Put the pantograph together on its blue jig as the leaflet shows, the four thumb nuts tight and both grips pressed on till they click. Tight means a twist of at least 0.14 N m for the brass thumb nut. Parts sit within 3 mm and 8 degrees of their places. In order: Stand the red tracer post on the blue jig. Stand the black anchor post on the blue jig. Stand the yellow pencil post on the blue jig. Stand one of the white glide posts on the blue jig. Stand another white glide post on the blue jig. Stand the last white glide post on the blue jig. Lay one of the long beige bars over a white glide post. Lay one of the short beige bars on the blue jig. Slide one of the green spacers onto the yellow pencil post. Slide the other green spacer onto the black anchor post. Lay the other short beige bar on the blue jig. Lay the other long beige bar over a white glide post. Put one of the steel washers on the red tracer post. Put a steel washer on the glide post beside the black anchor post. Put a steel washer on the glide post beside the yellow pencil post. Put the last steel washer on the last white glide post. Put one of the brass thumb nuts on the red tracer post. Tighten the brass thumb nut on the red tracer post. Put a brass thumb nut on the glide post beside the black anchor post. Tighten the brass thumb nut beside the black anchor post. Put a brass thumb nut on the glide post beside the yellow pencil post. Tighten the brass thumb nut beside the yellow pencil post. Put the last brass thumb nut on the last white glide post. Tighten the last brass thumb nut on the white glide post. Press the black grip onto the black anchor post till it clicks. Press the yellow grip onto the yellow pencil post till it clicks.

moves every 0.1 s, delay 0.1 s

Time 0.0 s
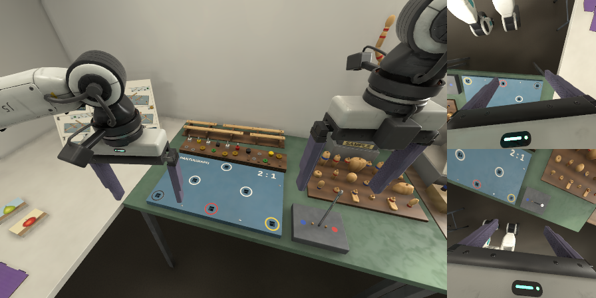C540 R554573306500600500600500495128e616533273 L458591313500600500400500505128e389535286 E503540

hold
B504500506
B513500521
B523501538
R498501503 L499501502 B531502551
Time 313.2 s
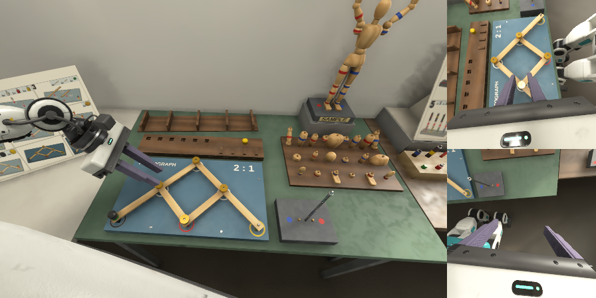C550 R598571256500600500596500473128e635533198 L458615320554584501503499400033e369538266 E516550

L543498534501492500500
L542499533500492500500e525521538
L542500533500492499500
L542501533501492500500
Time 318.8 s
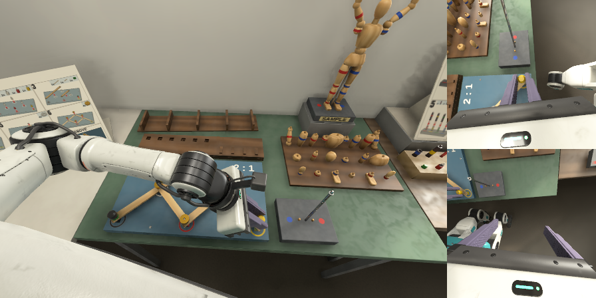C550 R595569257500600500596500472128e631532199 L523622292554584501503500400021e414569309 E516550

hold
L500501500
hold
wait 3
L500502501
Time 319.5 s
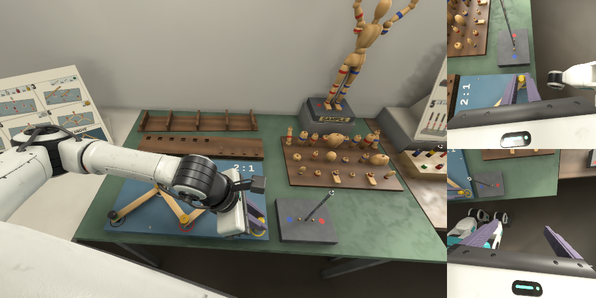C550 R595569257500600500596500472128e631531199 L523624292554584501503500400021e413570308 E516550

L499503501
L499506501
L500507500
L500506500
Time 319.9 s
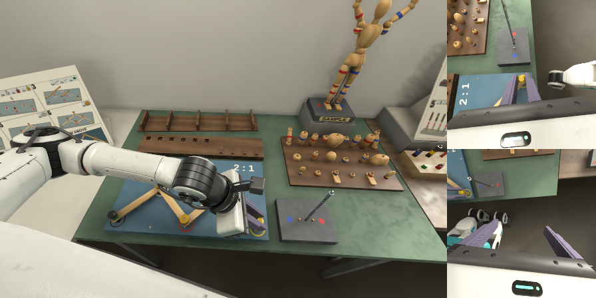C550 R595569257500600500596500472128e631531199 L523625293555584501503500400021e413571307 E516550

L499506500
hold
hold
L499501500
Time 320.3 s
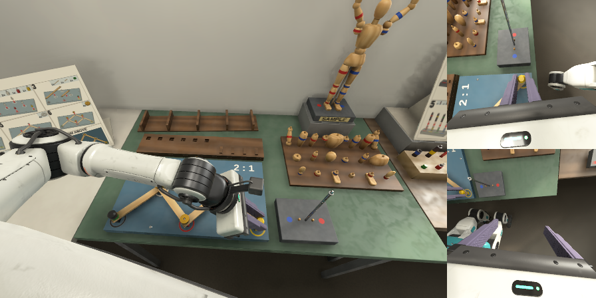C550 R595569257500600500596500472128e631532199 L523625293555583501503500400021e412571307 E516550

L499496499
L500494499
L500495500
hold
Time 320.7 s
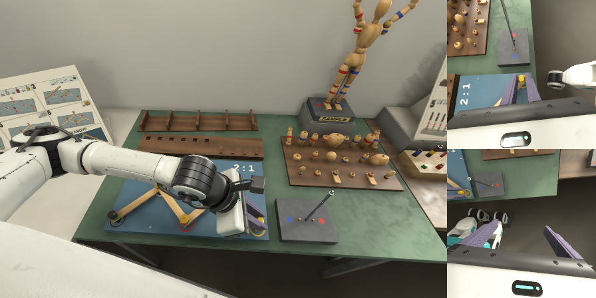C550 R595569257500600500596500472128e631531198 L523624292554584501503500400021e413570308 E516550

hold
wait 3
L501502500
L501504500
L500506500
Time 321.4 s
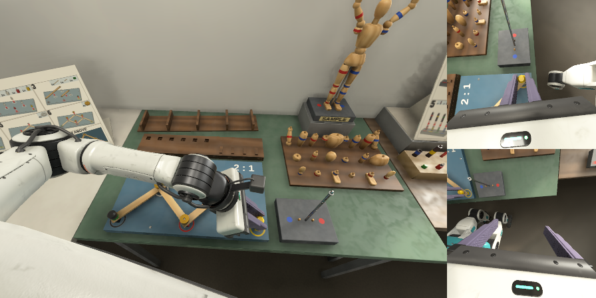C550 R595569257500600500596500472128e631531199 L523624293554584501503500400021e413570308 E516550

L500507500
L500506500
L500504499
hold
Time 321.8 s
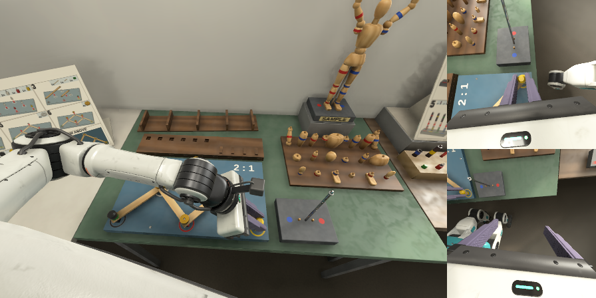C550 R595569257500600500596500472128e631531199 L523627293554584501503500400021e413572307 E516550

hold
hold
L500502501
L500504501
L500504500
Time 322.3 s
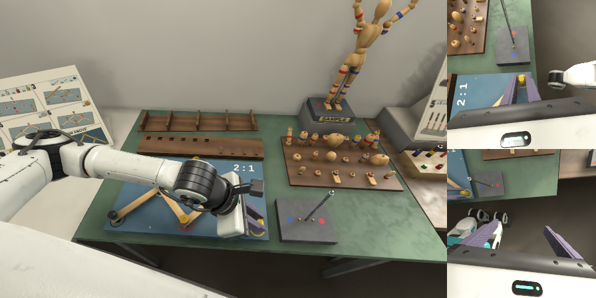C550 R595569257500600500596500472128e631531199 L523627293554584501503500400021e413572307 E516550

L500505500
hold
hold
L500505500500500501519
hold
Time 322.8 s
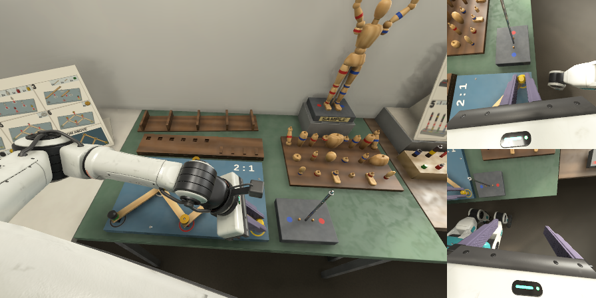C550 R596568257500600500596500472128e633530198 L525626292555584502503500400021e414571306 E516550

hold
hold
hold
hold
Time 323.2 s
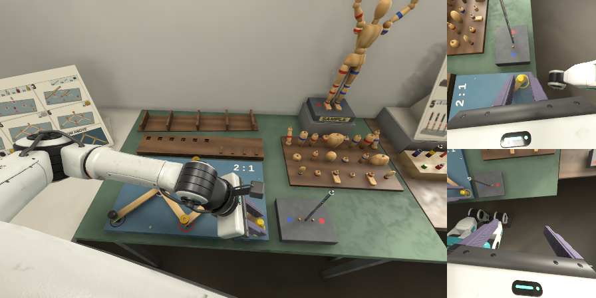C550 R595569257500600500596500472128e631532199 L524628292554584501503500400040e413572307 E516550

L499498501
L499489501
L500476501
L500466500
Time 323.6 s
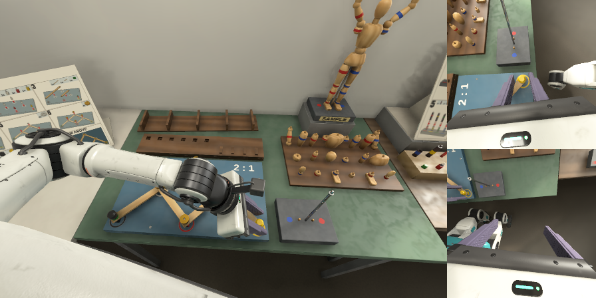C550 R595569257500600500596500472128e631531199 L523623293554584502503500400040e413570308 E516550

L499460501e503478512
L497456503
L494455506
L491456509
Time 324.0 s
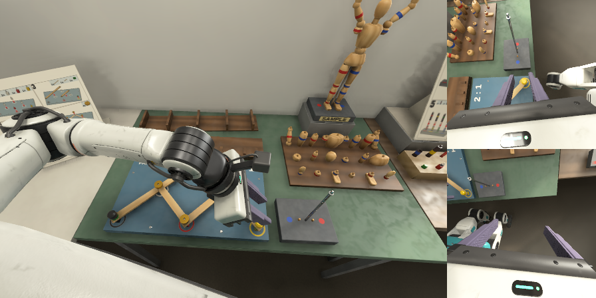C550 R595569257500600500596500472128e631531199 L522606294554584502503500400040e414563312 E516550

L487459513
L482465519
L479477522
L480492520
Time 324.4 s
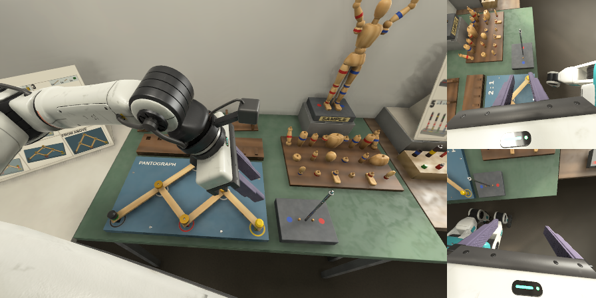C550 R595569257500600500596500472128e631531199 L515589301554584502503500400040e408552313 E516550

L486503515
L493507508
L498506502
hold
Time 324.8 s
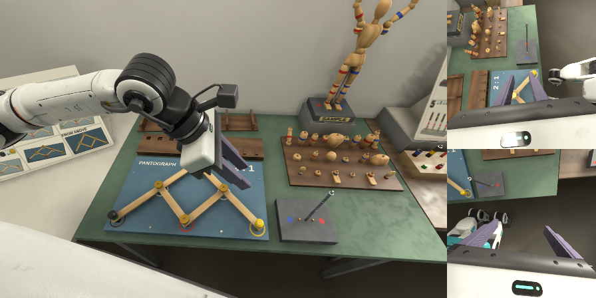C550 R595569257500600500596500472128e631531198 L510590306554584501503500400040e401551309 E516550

L500500500
hold
hold
hold
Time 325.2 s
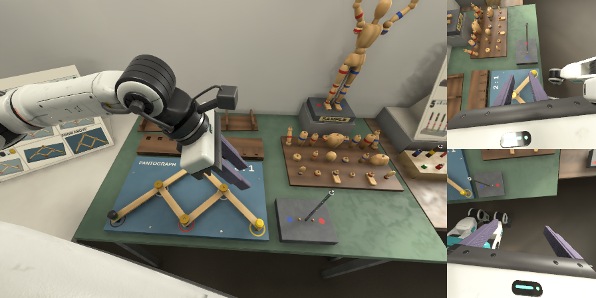C550 R595569257500600500596500472128e631531199 L510590306554584501503500400040e401551309 E516550

hold
hold
hold
hold
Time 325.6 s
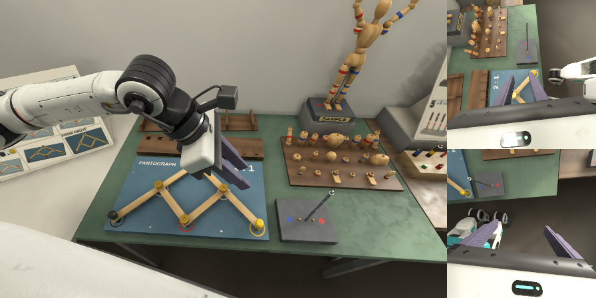C550 R595569257500600500596500472128e631531199 L510590306554584501503500400040e401551309 E516550

done
